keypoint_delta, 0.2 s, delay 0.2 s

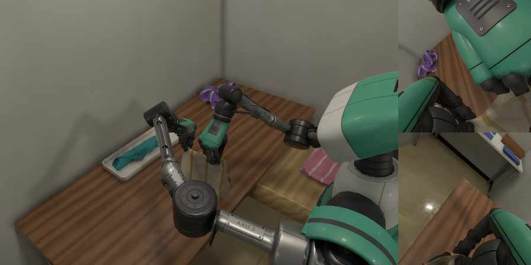R 32 707 738, 2 100 0, -59 1 -81, 0, tips 13 35 125, 22 47 124, 8 50 125, -10 43 56, -22 42 51. L -65 704 809, -1 100 1, -58 0 -81, 0, tips 13 -37 125, 22 -49 125, 5 -50 126, -10 -43 56, -22 -42 51. Base. Camera 1708, -2 62 78, 100 4 0

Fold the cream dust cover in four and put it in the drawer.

R501501501498499499498499499t506533485i497487494m497486492r499500501l501499501 L500500500t505469486i497515494m499515491r500500500l501500500 B454500500
